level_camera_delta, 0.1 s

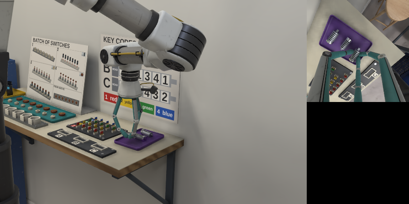R -70 488 1222, 0 100 0, -53 1 -85, 13, tips 0 -22 199, 5 6 198, -8 6 197. Camera 524, 1 28 96, 100 -3 0

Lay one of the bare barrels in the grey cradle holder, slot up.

R464480508500502500487t500513497i500488497m498493499
